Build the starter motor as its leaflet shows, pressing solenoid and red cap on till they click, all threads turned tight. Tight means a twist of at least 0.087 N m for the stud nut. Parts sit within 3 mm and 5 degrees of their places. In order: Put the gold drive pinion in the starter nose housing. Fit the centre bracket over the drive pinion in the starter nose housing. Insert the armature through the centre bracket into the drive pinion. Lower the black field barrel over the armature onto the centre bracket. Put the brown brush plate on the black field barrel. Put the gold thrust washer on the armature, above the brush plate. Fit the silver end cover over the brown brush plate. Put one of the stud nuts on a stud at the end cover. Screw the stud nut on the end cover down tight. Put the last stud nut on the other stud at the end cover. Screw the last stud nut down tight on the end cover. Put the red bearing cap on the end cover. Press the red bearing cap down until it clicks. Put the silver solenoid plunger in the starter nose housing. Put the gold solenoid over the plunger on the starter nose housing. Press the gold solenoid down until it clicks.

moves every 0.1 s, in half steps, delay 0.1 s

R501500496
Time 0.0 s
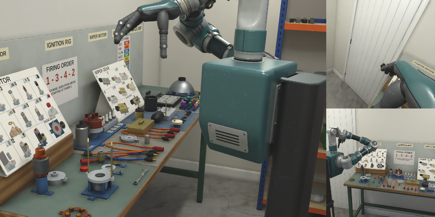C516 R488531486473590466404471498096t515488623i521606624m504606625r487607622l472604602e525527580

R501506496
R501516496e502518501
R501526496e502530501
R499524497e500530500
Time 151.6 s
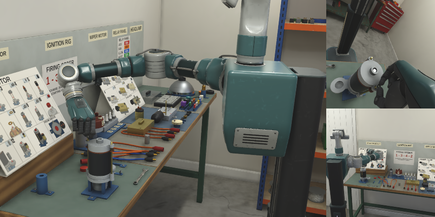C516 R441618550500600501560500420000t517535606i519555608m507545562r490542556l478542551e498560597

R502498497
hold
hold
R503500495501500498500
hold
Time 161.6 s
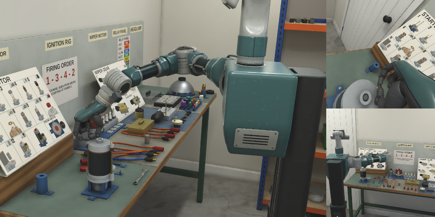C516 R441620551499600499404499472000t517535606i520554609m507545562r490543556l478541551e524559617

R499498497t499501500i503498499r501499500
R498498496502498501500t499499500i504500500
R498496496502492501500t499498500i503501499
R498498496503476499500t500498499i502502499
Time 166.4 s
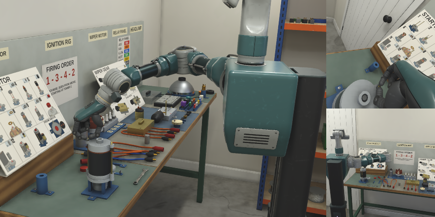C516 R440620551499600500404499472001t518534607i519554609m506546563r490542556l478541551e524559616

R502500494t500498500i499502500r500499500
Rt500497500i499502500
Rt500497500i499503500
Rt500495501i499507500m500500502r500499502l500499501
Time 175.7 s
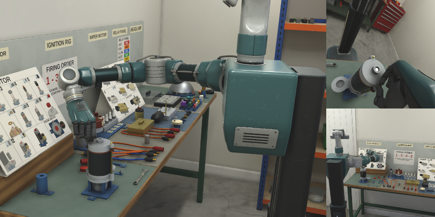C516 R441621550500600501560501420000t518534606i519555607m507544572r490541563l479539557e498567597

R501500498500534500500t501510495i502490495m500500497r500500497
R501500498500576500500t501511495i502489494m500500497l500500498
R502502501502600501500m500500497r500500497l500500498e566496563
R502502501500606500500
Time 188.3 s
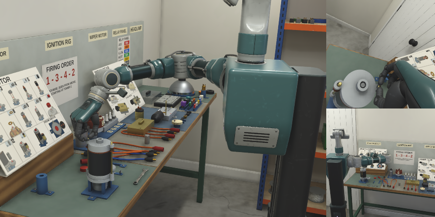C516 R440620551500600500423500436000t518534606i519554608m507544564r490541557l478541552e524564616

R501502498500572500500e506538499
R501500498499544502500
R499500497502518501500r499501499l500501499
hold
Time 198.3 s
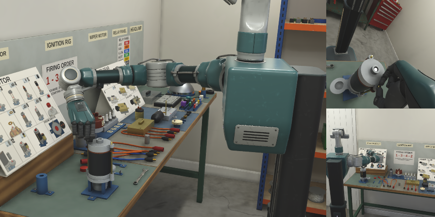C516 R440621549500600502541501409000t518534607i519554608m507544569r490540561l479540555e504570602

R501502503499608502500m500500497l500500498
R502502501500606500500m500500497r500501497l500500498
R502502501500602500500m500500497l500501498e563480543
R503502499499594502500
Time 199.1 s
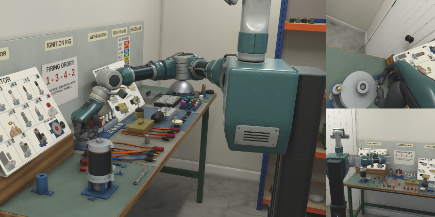C516 R440620551500600500418500443001t516534607i521555608m507545563r490542556l478542551e525566616

R504500498501556503500
R502500497501526503500
hold
hold
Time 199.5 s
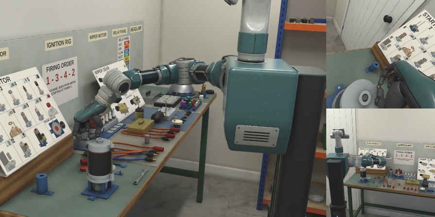C516 R440620551499600500404499473001t516534607i521554609m507545563r490542556l478542551e525571616

Rt503509495i500489493r500501500
Rt502504498i500496498
R502498494500494500500t500499500i500501500r500499500
R502498494500484500500r500499500
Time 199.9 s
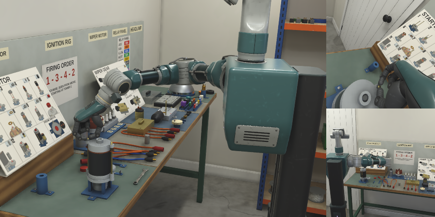C516 R440620551499600500404499472001t516534607i521555609m507545563r490543556l478542551e525571616

R500498493501456498500t500498500i500502500
R502500494501430498500t500497500i500503500
R501500496500416500500t500494501i500505500m500500501
R501498496500414500500t501497500i499506500m500499505r500498503l500500503
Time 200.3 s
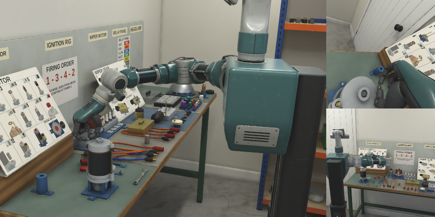C516 R440620550500600500420500440005t516531607i521557608m507545563r490542556l478542551e524570616

R502498494500412500500t501500499i498505499m500500506r500499506l500499504
R503498492498404499500t501503499m500500506l501497504e448508469
R503500492498398499500i498501500m500500506r500500503l501498504
R503498492500396500500t501502500i499500500r500500502l500500503
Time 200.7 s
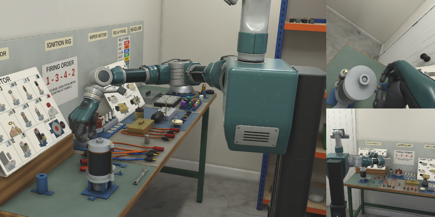C516 R440621550501600501474501403008t517530606i519563608m507544570r490540562l479540556e514572610

R507500493500396500500m500499503r500500502l500500503
R508500496500396500500r500500502e427492437
R507500497500408500500r500500502e436484441
R504498498500446500500r500500502l500500501
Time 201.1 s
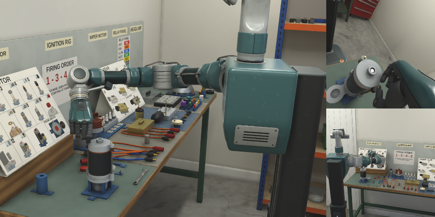C516 R441621549500600501546501411007t518531607i518563608m507543574r491540564l479539559e500571598

R504500498503480499500
hold
hold
hold
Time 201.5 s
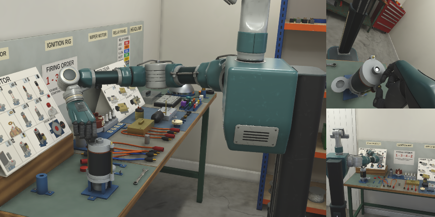C516 R441621550500600501560501420006t518532607i518563608m507543574r490540566l478539560e499571596

Rt500501500i500499500
Rt500505500i500495500
hold
Rt500499500i501495500
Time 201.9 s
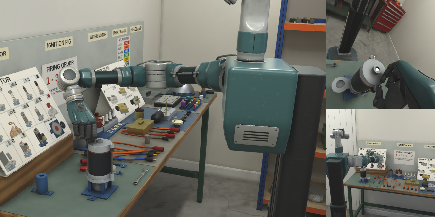C516 R441621549500600502560501420003t518533607i518560608m507543574r490540566l478539560e499571596

Ri501495500
Ri500495500
Ri500495500
Rt500503499i500498499
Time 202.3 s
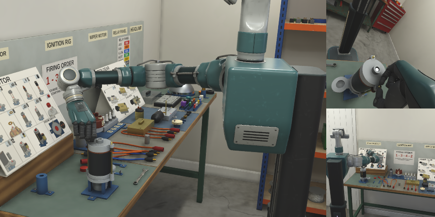C516 R441621549500600502560501420002t518532607i519554608m507543574r490540566l478539560e499571596

Rt501507497i501496496m500500498r500500497l501500498
Rt501509496i502494495m500500497
R502500497500502500500t500506497i501495496m500500497l501500497
R502500497500530500500t500507497i501492496m500500497r500500497
R499500497499572502500t501507497m500500497l500500498
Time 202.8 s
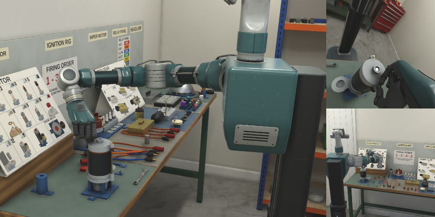C516 R441621549500600502558501418000t517534606i519555607m507543571r491540563l479539557e500571597

R500500500501600503500t501508496i501492496m500500497r499500497l500500498e568502564
R500500500500608500500t502509495i502491495m500500497r499500497l500500498
R500500500500608500500t502510495m500500497l500501498
R500500500499608502500i502490494m500500497r500501498l500501498
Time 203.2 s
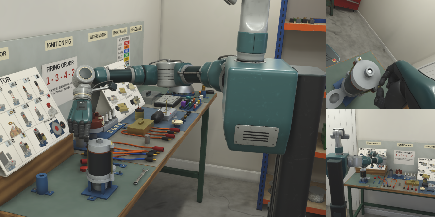C516 R440621550501600501492501400000t517534606i520554608m507543567r490540559l479540554e514571610

R503500499499600502500m500501498r500501498l500501498e560482539
R503500499499590502500
R504500498501584503500t502511494m500501498r500501499l500501498
R504502498501584503500e520506509
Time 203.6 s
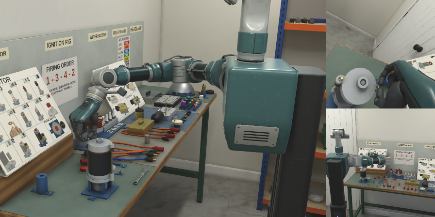C516 R440620551500600500430500428000t517534606i521554608m507544564r490541557l478541552e524568616

R504502498500582500500e510534500
R502500497499564502500t503511494i500489493r500501499e503540495
R503500495499534502500
R502500494
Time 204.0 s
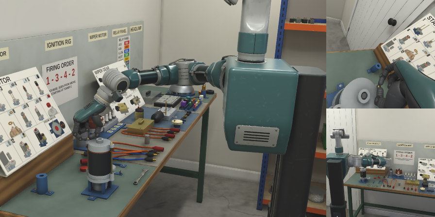C516 R440620551499600499404499471000t517534606i520554608m507544563r490542557l478542551e525573616

hold
hold
R502498497
hold
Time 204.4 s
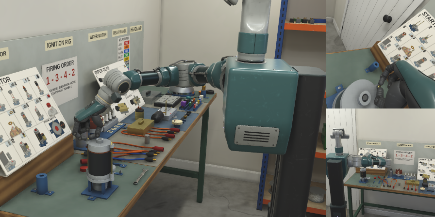C516 R440620551499600499404499473000t517534606i520554608m507544563r490542556l478542551e525573616

hold
hold
R502498497
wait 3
R501500496t502508496i500492495r500501500
R500500493t501502499i500498499r500501500
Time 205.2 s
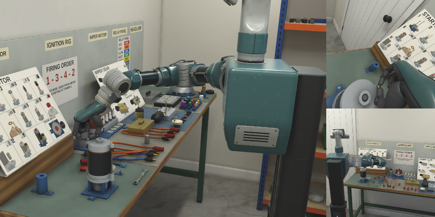C516 R440620551499600499404499472000t517534607i520554608m507544563r490542556l478542551e525573616

R500498493502496501500t500499500i500501500r500499500
R500498493500484500500t500498500i501502500r500499500
R500500493501456498500t500498500i500503500e502486504
R501500496501430498500t500497500i500503500
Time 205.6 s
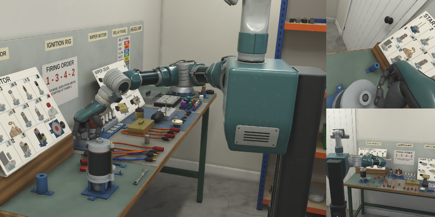C516 R440620550499600499407499464002t517533607i520555608m507544563r490542556l478542551e525572616

R499498497500418500500t500495500i500506500m500499502r500500502l500499501
R501498496499414502500i499506500m500499506r500500504l500499504
R502498494500410500500t501500500m500498507r500499503l500499503
R503500492500404500500t501503500m500500506r500499506l501499505
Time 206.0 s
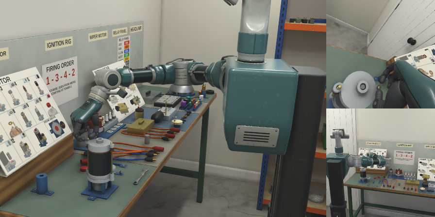C516 R440620550500600500442500418010t517528607i519562608m507543567r490542559l478540553e521573613

R503500492500398500500i499500500m499501505
R505498493500396500500m499501504r500499504l500500503e430506450
R506498495500396500500r500500502l500500502e423494442
R506500495500396500500r500500502e422484437
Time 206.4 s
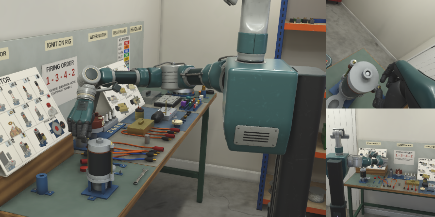C516 R440621549500600501511501401007t518531607i518563608m506543573r490540564l478540558e507574603

R508500496500408500500e436488441
R504498498501446498500l501500501e463490462
R503500499503482499500m500500501
hold
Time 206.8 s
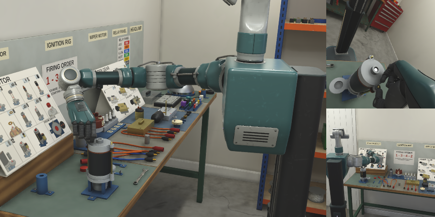C516 R441621549501600501559500420007t518531607i518563608m506543573r490540566l479540559e499572596

hold
hold
R502500497t500501500i500499500
Rt500505500i501495500
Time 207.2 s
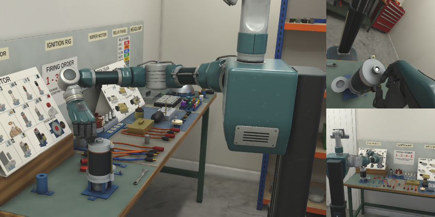C516 R441621549500600501559501419007t518531607i518563608m506543574r490540566l479540559e499572596

hold
Ri501495500
Rt500498500i500495500
Ri500495500
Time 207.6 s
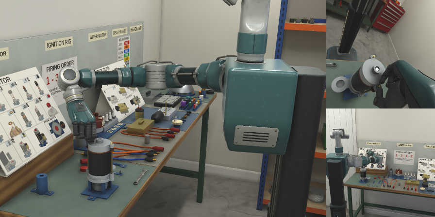C516 R441621550500600502559501419001t517534607i519557608m506543574r490540566l479540559e499572596

Ri500495499
Rt500503498i500497498
Rt501508496i501495496m500500497r500500497l500500498
Rt501511495i502492494
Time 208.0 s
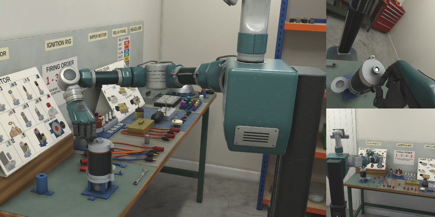C516 R441621549500600502559501419000t518534606i519554608m506543574r490540565l479540559e499572596

Rt501509496m500500497l500500497
R502500497500530500500t501510495i502489493m500500497r500500497
R501500498500572500500t501511495m500500497l500500498
R500500500500598500500m500500497r500500497l501501498
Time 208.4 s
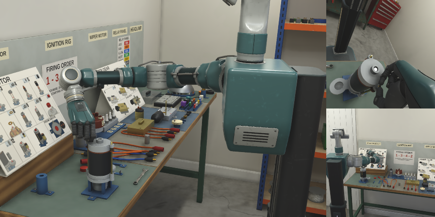C516 R440621549500600502539501408000t518534606i520554608m506543569r491540562l479540556e503573600

R500500500500606500500e576500562
R500500500501608503500m500500497r499500497l500501498
R502500501501608503500
R503500499499602502500m500500497r500501497l500500498
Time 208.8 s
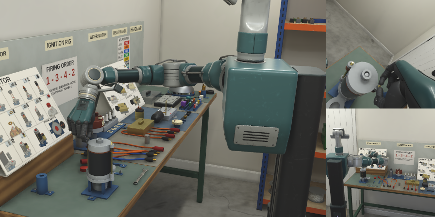C516 R440621550500600501464501407000t518534606i520554608m506543566r490540559l479541553e518572612

R503500499499594502500
R504500498499588502500m500501498l500501498
R504500498499588502500e520516506
R503500495500586500500r499501499e508546496
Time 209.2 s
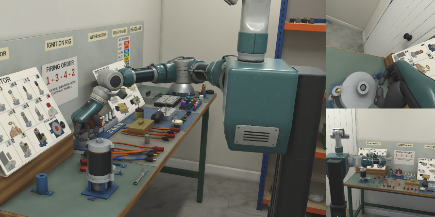C516 R440620551500600500415500448000t518534606i520555608m506544563r491541557l478542551e525571616

R502500497499560502500
R502500494501528503500e501522496
hold
hold
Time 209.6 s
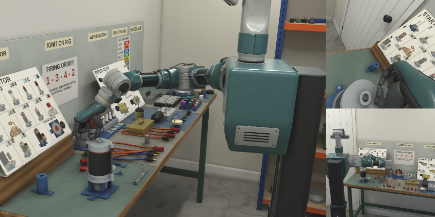C516 R440620551499600500404499473000t517534606i520554608m506544563r490542556l478542551e525576615

R502500497
hold
hold
hold
R502498497
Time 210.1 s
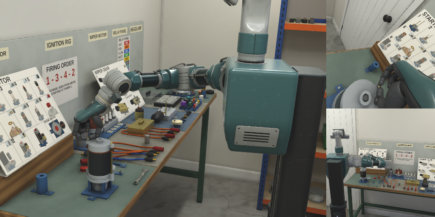C516 R440620551499600500404499473000t517534606i520554608m506544563r490542556l478542551e526576615

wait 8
Rt502507497i501492496r500501500
R501498496500498500500t500502499i500498499r500501500
R500498493500494500500t500499500i500501500r500499500
R500498493500484500500t500498500i500502500r500499500
R500500493501456498500t500497500i500503500e502488504
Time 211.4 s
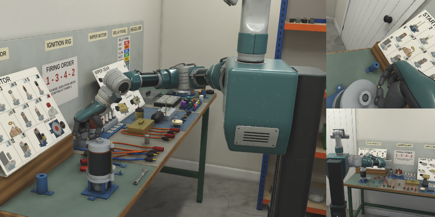C516 R440620551499600499405499470001t517534607i520555608m506544563r490542556l478542551e525576615

R501500496501428498500t500497500i499503500
R499498497500414500500t500495501i499507500m500499503r500499502l500499501
R501498496497410501500t501498500m500500506r500499506l501497503
R502498494500406500500t500501500i499504500m500500506l500499504
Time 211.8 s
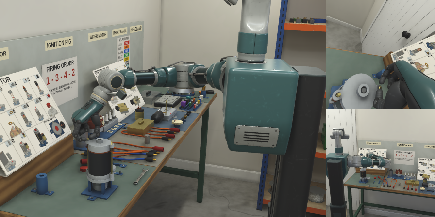C516 R440620550500600500432500427008t517529607i519560608m506544565r490541557l478541552e523575614

R503498492500400500500t500503499m500500506l500499503
R504498491500396500500m500500505r500500502e433504456
R505498493500396500500r500500502l500500503
R506500495500396500500m500500502r500500502
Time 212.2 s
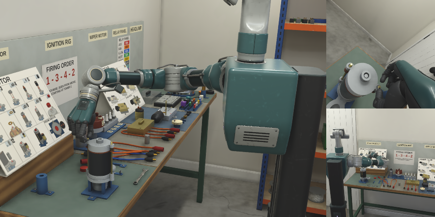C516 R440621550500600501497501400007t517531606i518563608m506544573r490540563l478540555e510576605

R508502496500396500500r500500502e427488437
R506500495500414500500r500500502l501500502e438480445
R504498498501454498500r500500502
hold
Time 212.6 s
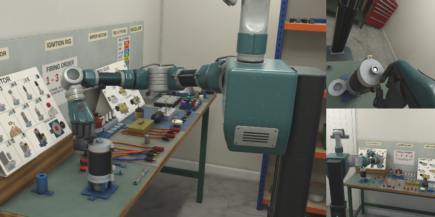C516 R441621549500600501558500419007t517532606i518563608m506544574r490540565l478540558e499574595

Rl500499501
hold
hold
Rt500502500i500497499
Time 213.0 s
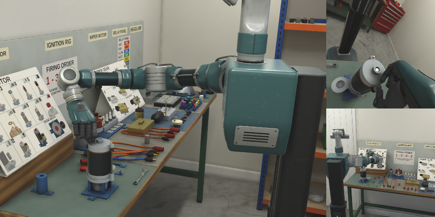C516 R441621550501600501560501420007t517532606i518563608m506544574r490540566l478539560e499574595

R502500497t500505500i500494499
hold
Rt500499500i500495500
Rt501498500i501495500
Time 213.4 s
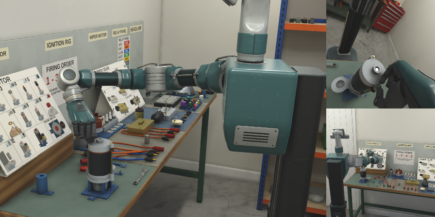C516 R441621550501600501559501420001t517534606i518558608m506544574r490540566l478539560e499574595

Ri501495500
Ri501495500
Rt500504498i500498498r500500499l501500499
R501500498500504500500m500500498r500500498l501501498
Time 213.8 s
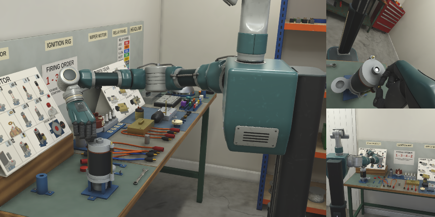C516 R441621549501600501559501420002t518532606i519553608m506544574r490540566l478539560e499574595

R500500500502538501500t500506498i500497497m500500497r500500497
R499500497502580501500i501495497m500500497r500500497l500500498
R500500500501602503500t500505498i501494497m500500497r500500497l500500498
R500500500499606502500i501493497m500500497l500500498e576502562
